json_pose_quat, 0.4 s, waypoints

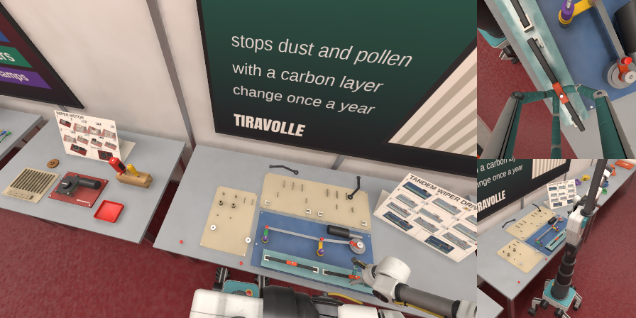R 191 -505 76, -1 0 -100, 47 -88 0, 7, tips 0 -5 198, 18 11 200, -4 2 198. Base. Camera 42 -3 1179, 55 8 -83, 13 -99 -1
{"arm": {"position": [0.191, -0.505, 0.076], "rotation": [0.002, -0.970, -0.241, 0.004], "gripper": 0.007, "thumb": [0.000, -0.005, 0.198], "index": [0.018, 0.011, 0.200], "middle": [-0.004, 0.002, 0.198]}, "base": [0.000, 0.000, 0.000]}

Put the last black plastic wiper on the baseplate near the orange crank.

{"arm": {"position": [0.193, -0.504, 0.067], "rotation": [0.038, -0.972, -0.223, 0.066], "gripper": 0.009, "thumb": [0.000, 0.010, 0.192], "index": [-0.004, -0.005, 0.192], "middle": [0.015, -0.008, 0.189]}}
